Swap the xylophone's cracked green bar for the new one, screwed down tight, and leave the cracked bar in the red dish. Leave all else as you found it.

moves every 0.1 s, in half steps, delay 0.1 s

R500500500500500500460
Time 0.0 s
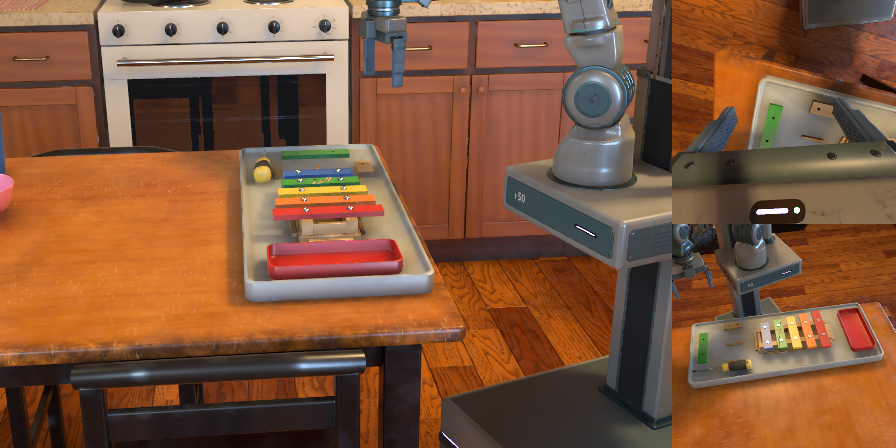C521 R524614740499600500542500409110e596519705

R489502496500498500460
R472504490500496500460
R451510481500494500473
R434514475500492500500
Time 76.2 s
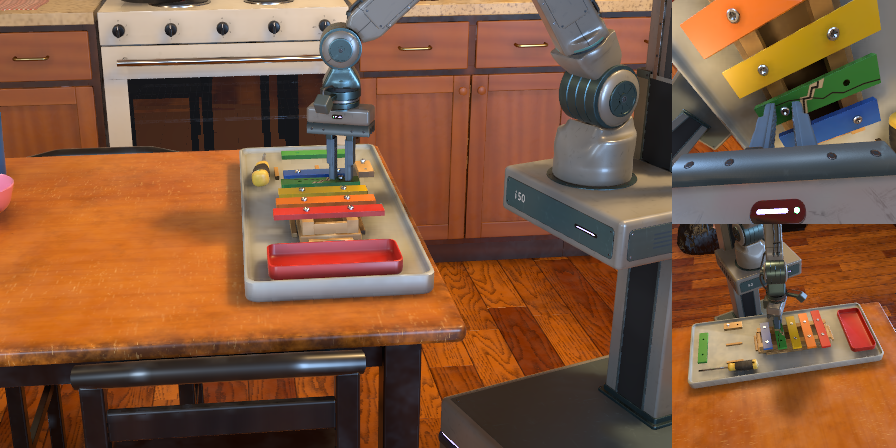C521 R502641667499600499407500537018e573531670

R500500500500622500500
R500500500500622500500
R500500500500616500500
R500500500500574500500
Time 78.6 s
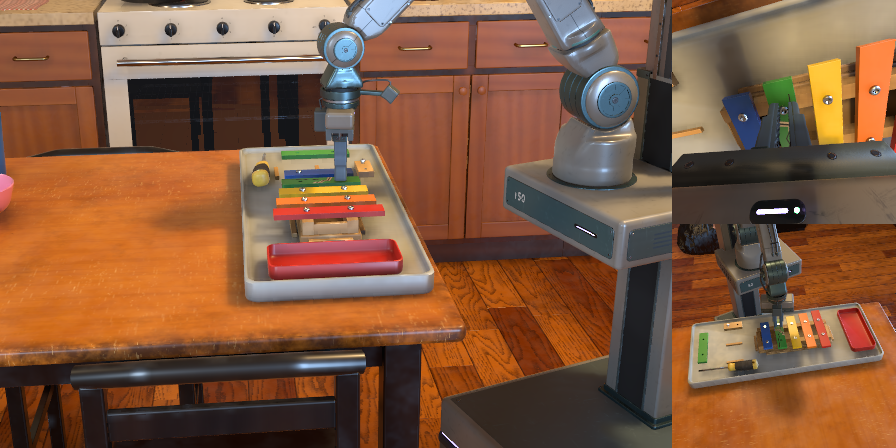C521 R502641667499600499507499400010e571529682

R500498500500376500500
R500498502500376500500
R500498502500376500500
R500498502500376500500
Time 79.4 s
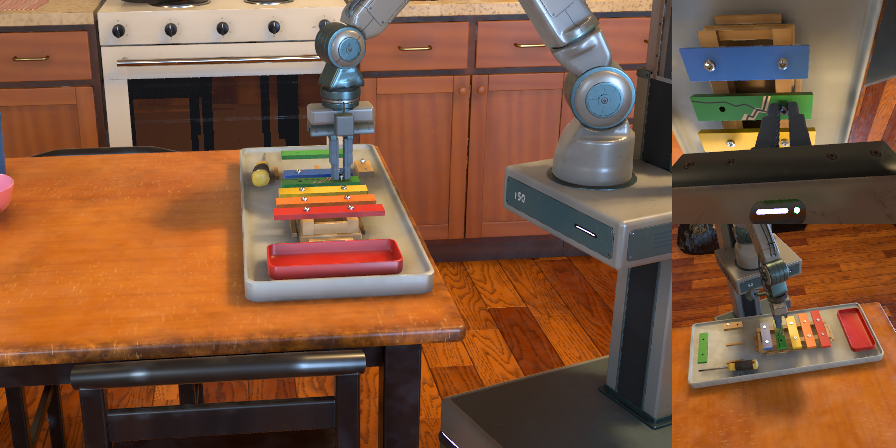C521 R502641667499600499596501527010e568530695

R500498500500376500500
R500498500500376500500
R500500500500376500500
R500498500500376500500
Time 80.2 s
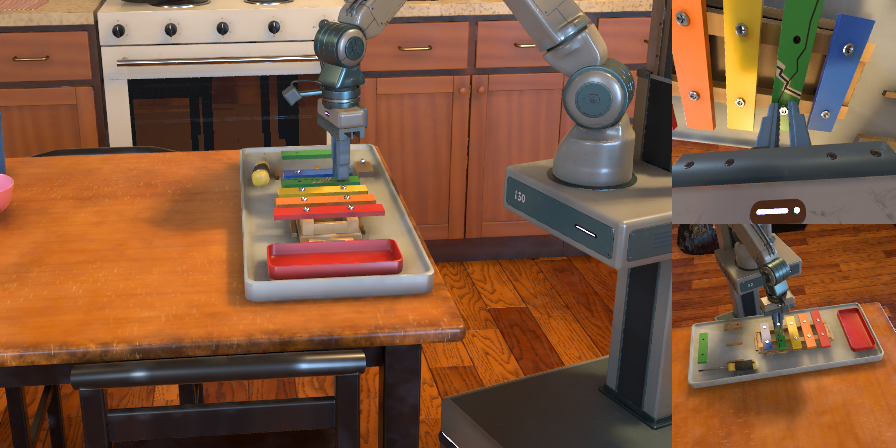C521 R502640667499600501465499594010e563536711

R500492498
R500492500
R502496500
hold
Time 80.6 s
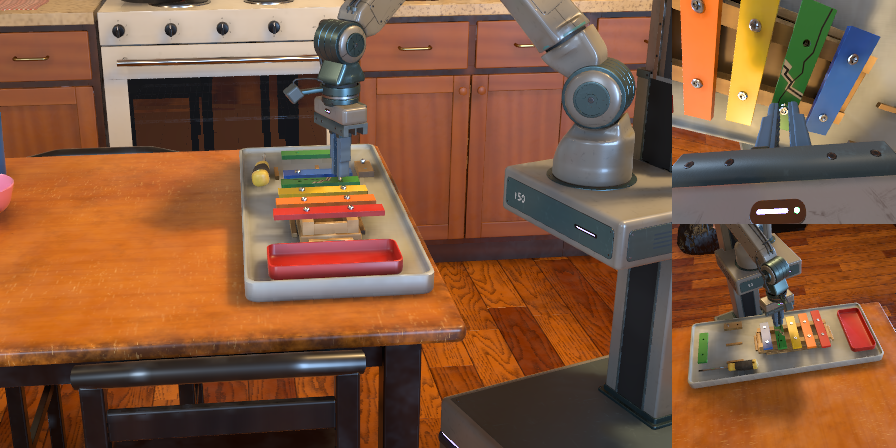C521 R502639667499600500453500588010e562537714

hold
hold
R500478500e506498511
R501460506500508500500e513494518
R508464527500546500500e530480512
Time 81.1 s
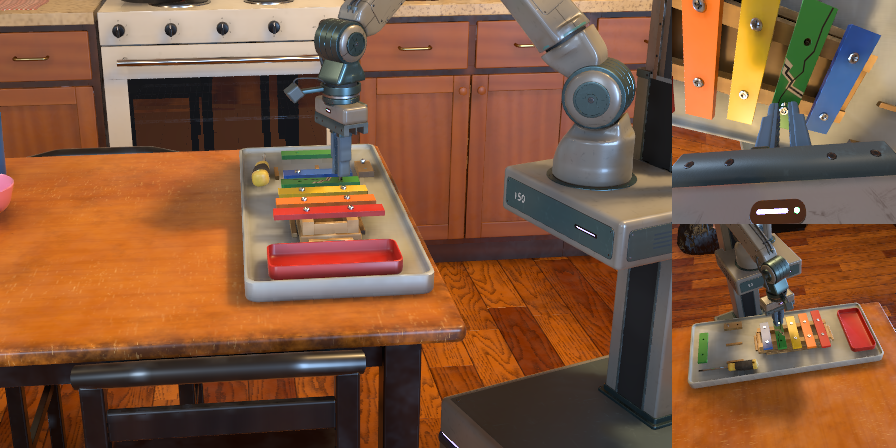C521 R502638667499600500453500588010e563537715

R515482548500586500500
R519492562500606500500
R520496566500612500500
R520500566500612498500
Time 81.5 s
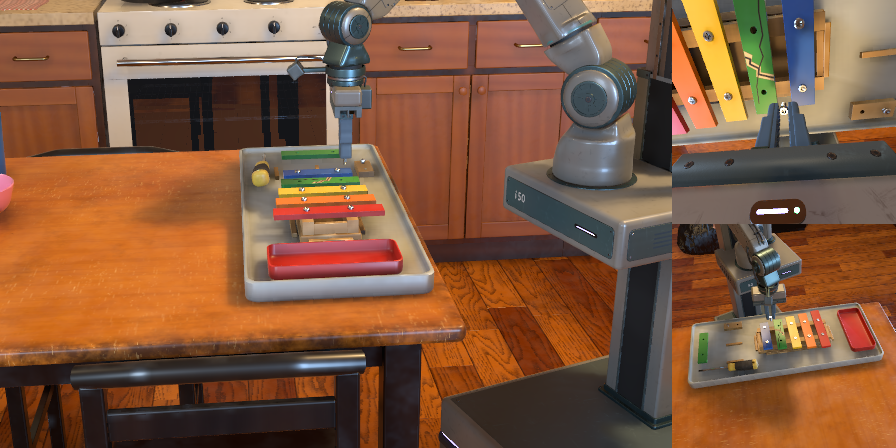C521 R504633673499600500492500600010e571531715

R520500566500614498500
R520500566500614500500
R520500566500614500500
R519500564500614500500
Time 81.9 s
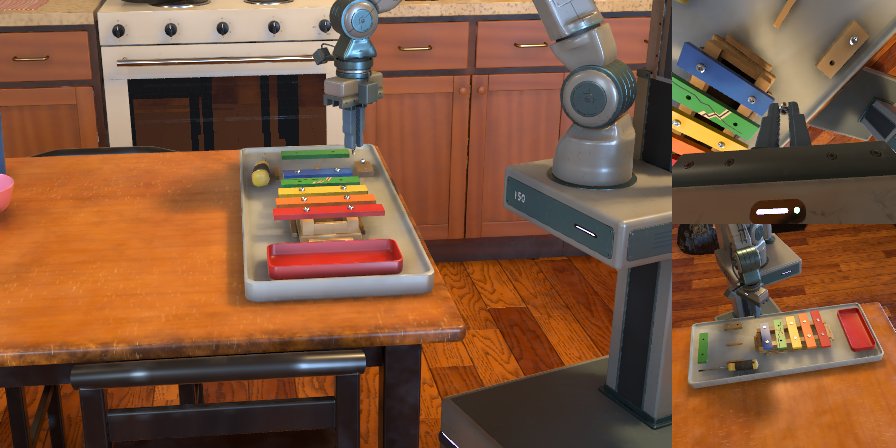C521 R508633687499600500568501574010e579526712

R519502564500612500500
R519512558500610500500
R515526550500602498500
R509536531500574498500
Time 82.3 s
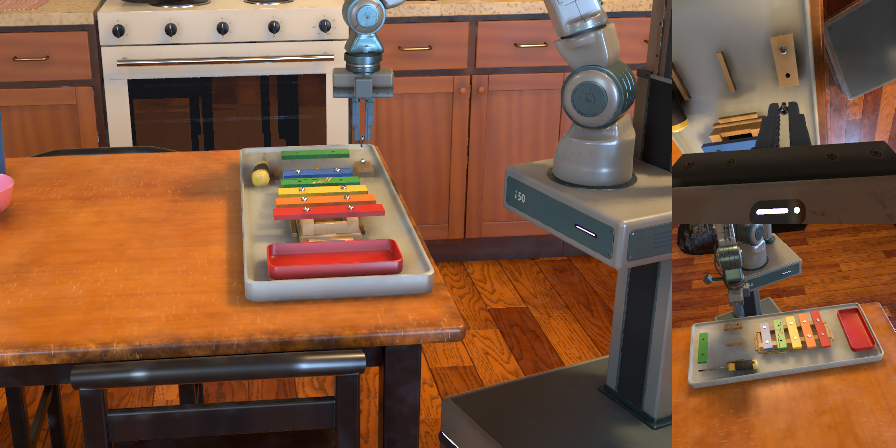C521 R512633701498600500600502501010e584523710

R504538514502542500500
R502524502502518500500
R500508500500506500500
hold
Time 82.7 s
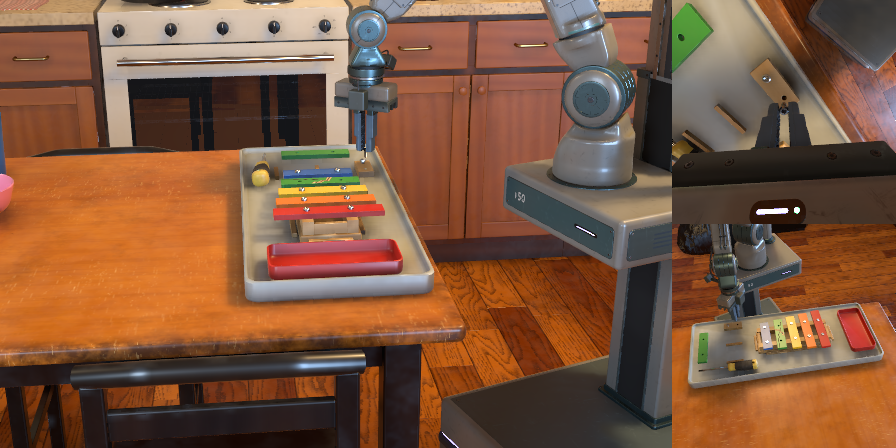C521 R514640706499600500589501455010e581525710

hold
R498516498
R498530498
R500530498
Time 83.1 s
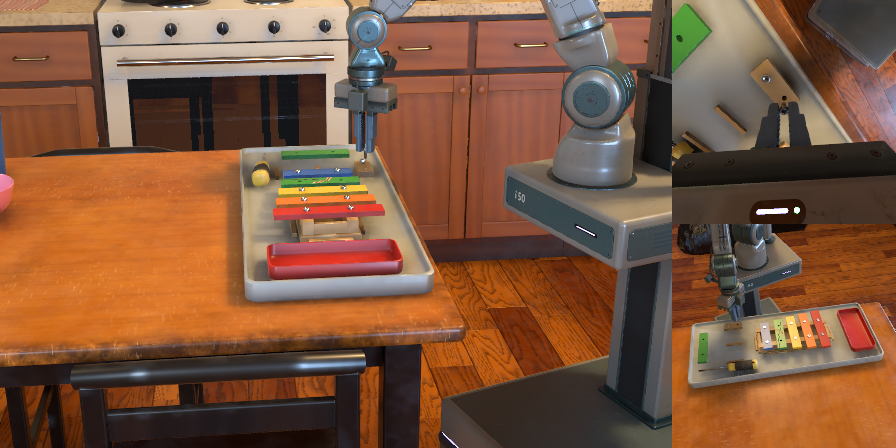C521 R514641706499600500589501455010e580525710

R502520500
R500514500
R500514500
R500510500
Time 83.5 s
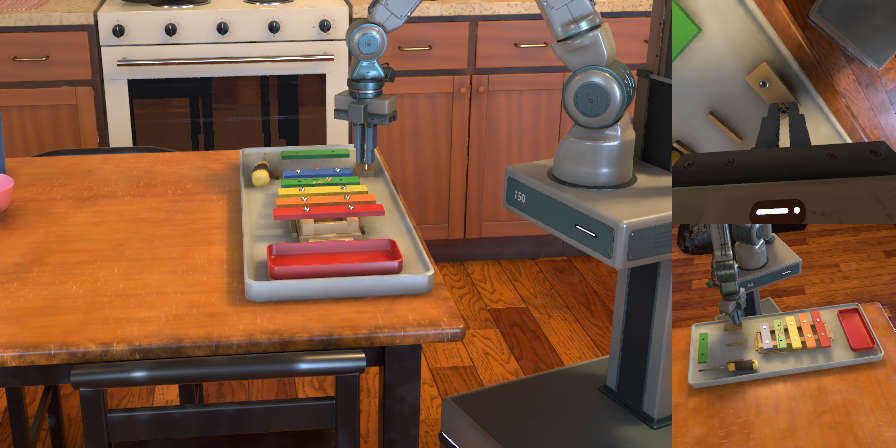C521 R514646706499600500589501455010e577527711

R500508500
hold
hold
hold
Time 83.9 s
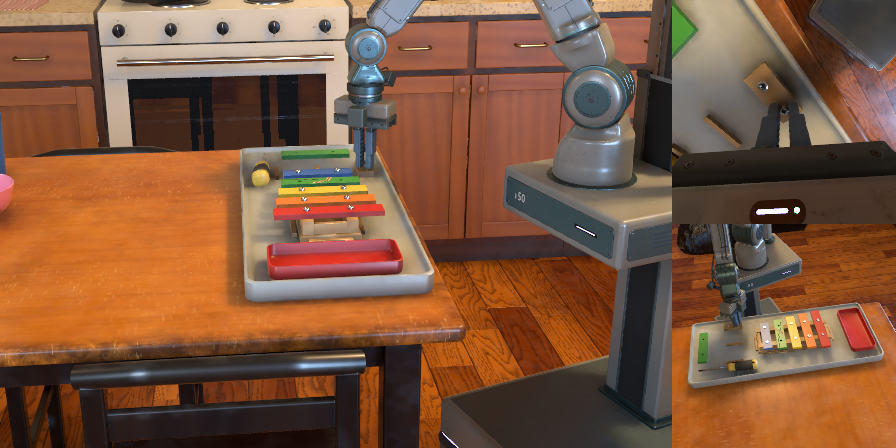C521 R514648706499600500589501455010e576527711

R500500500500500500510
R500500500500500500508
R500498500
R500480500
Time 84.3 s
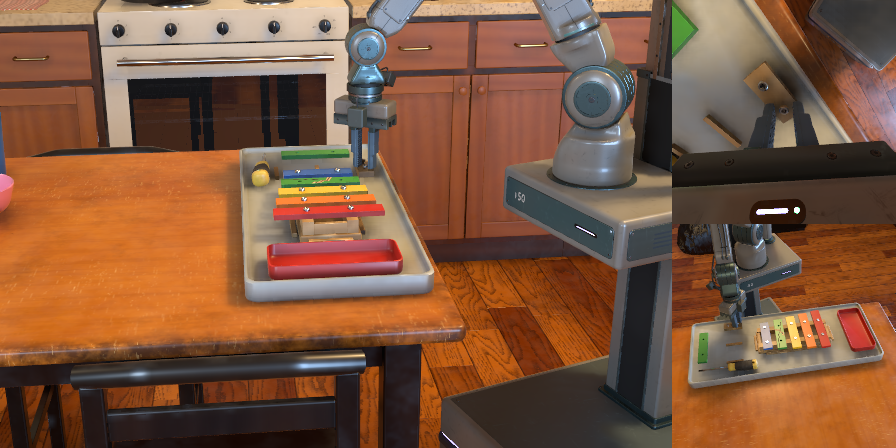C521 R514648706499600500589501455019e576527711

R500460498
R499438494500504500500
R494430487500510500523
R478446461500530500500
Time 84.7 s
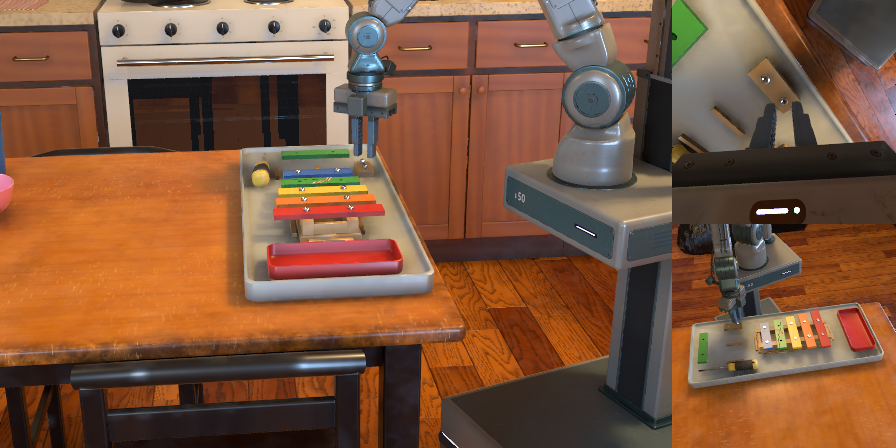C521 R514641706499600500589501454018e580525709

R464472431500550500500
R455492412500560498500
R452500408500564500500
R452502410500566500500
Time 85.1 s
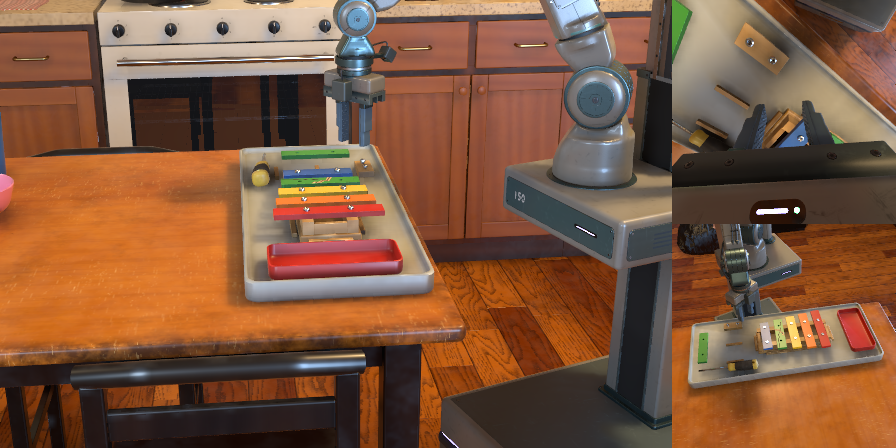C521 R507633693499600500571500429041e579525703

R454502410500564500500
R458502417500560500500
R463502427500554500500
R472502444498542500500
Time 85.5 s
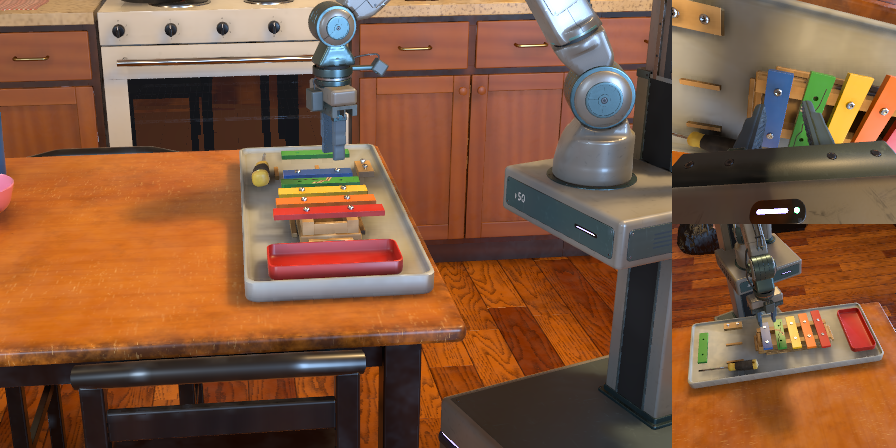C521 R498633675499600500532500405041e570529694

R480500460498528502500
R489500481500514502500
hold
hold
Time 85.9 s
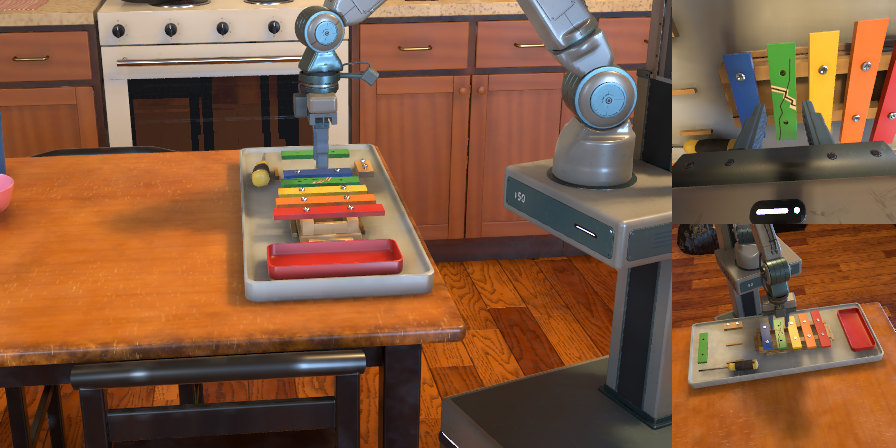C521 R493634666499600500511500401041e566532689

hold
hold
R500516500
R498530502500502500500
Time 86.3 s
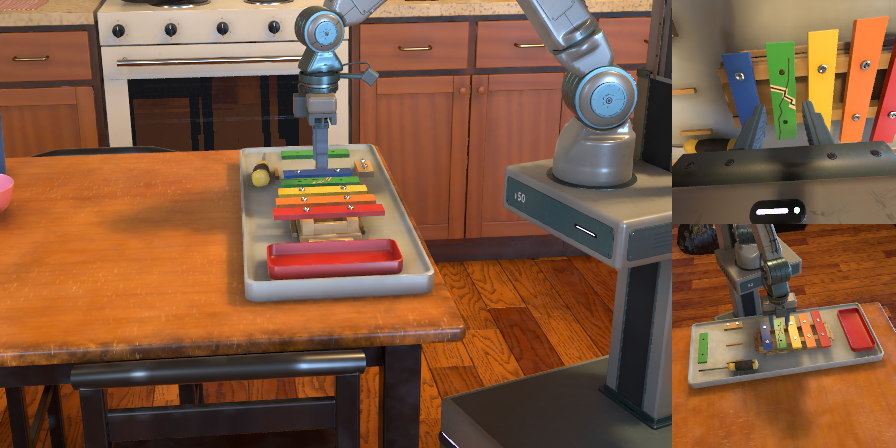C521 R493634666499600500510500401041e566532689

R498536502
R500532500
R500526500
R500522500
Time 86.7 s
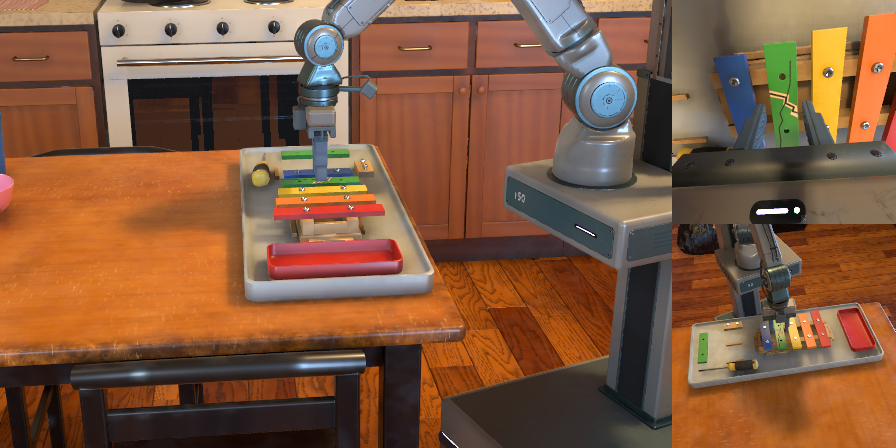C521 R493640666499600500510500400041e563534689

hold
R500504500
hold
R500500500500500500460
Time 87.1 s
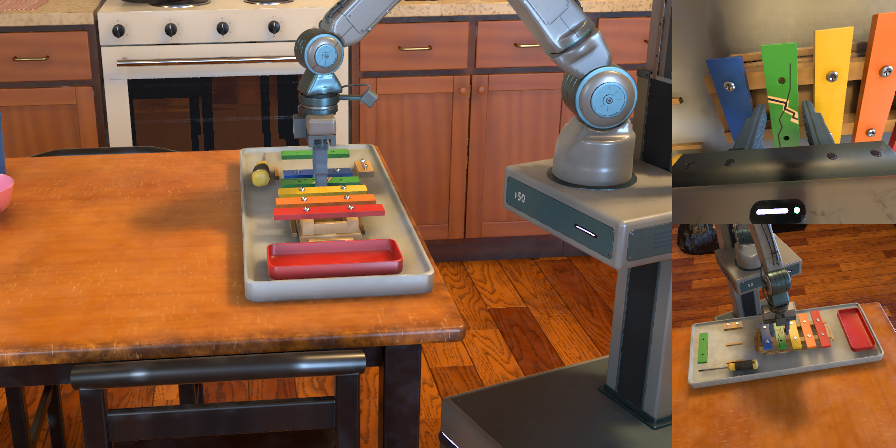C521 R493643666499600500510500400041e562535689

hold
hold
hold
hold
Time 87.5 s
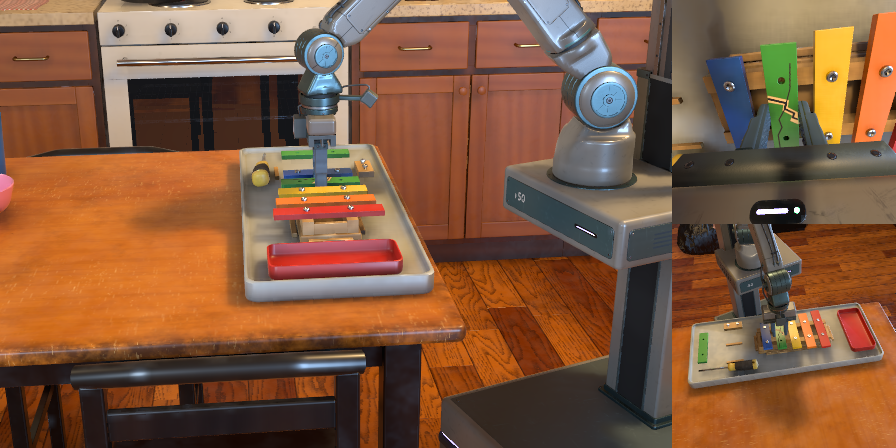C521 R493643666499600500510500400031e562535689

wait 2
R500478500
R499458496e516488510
R502448471
R506458443
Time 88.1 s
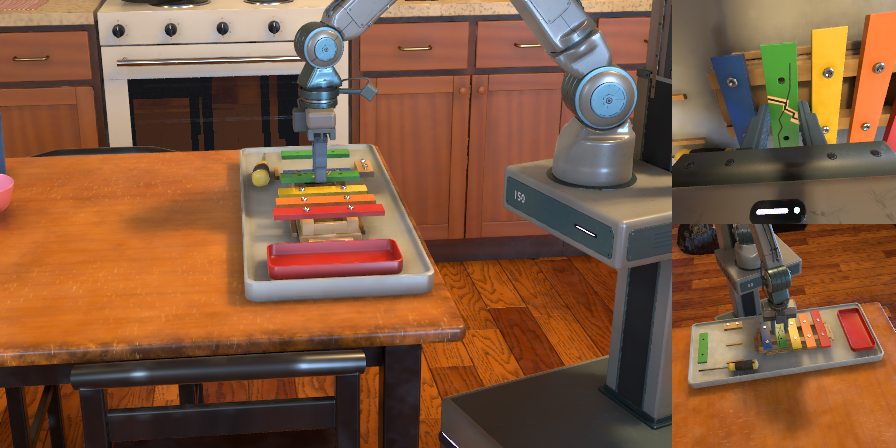C521 R493640666499600500510500400031e564533689

R509474410
R511490393
R509500385
R511502383
